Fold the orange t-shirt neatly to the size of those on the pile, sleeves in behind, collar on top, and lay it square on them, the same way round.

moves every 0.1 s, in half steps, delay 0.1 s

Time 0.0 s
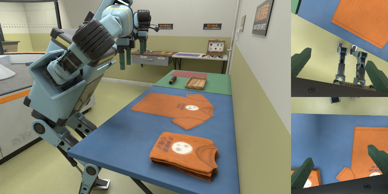C521 R476543465500600500514500599110e460509391 L496537548500600500485500401110e479509618

hold
B500502499
B501506496
B502511492
B502517488
B503523484
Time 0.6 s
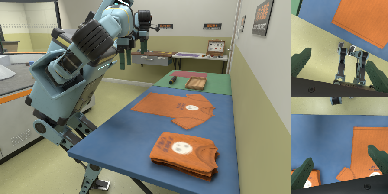C521 R476543468500600501517499599110e459509394 L498537550500600500482500402110e482509621

B503528481
B504531478
B505533476
B505535475
B505536475
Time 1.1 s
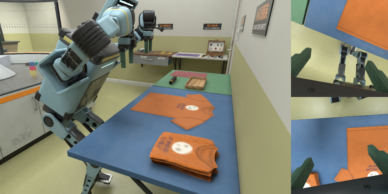C521 R477543478500600501525500597110e454509406 L507537558500600500474500404110e496509629

B505536475
B505534475
B504532477
B504529479
B504526482
